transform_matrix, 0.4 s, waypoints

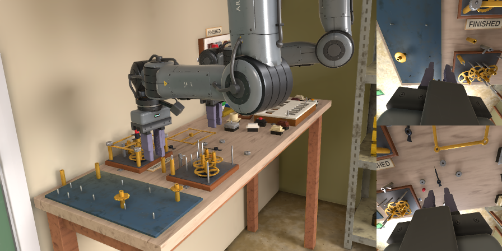R 360 -188 89, 0 0 -100, 1 -100 0, 26. L 350 139 98, 0 0 -100, -20 -98 0, 27. Base. Camera -260 836 455, 55 -78 -30, -82 -56 -6
right matrix: 1.000 0.009 -0.002 0.360 0.009 -1.000 0.004 -0.188 -0.002 -0.004 -1.000 0.089; gripper: 0.026
left matrix: 0.980 -0.200 0.003 0.350 -0.200 -0.980 -0.002 0.139 0.004 0.002 -1.000 0.098; gripper: 0.027
base: 0.000 0.000 0.000

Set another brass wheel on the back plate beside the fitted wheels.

right matrix: 1.000 0.009 -0.001 0.360 0.009 -1.000 0.003 -0.188 -0.001 -0.003 -1.000 0.089
left matrix: 0.998 0.063 -0.002 0.355 0.063 -0.998 -0.003 0.263 -0.003 0.003 -1.000 0.076
